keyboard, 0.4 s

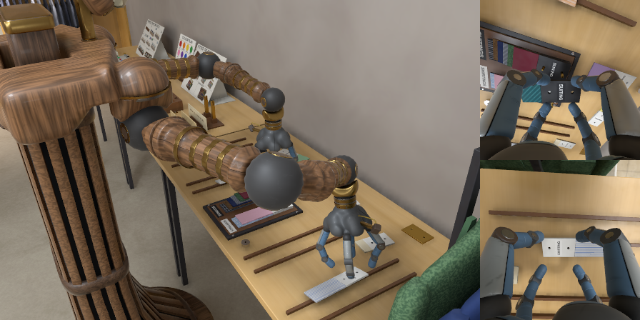R 285 863 905, 12 97 -23, -96 17 23, 91, tips 0 -56 178, 55 0 179, 0 55 178, -55 0 179. L 94 805 1334, 2 100 0, 1 0 100, 67, tips 0 43 178, 43 4 178, -3 -43 178, -43 -3 178. Base. Camera 928, -2 49 87, 100 4 0

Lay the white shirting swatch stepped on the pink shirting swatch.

R> x1 L> a33 f13 w8 e15 x15
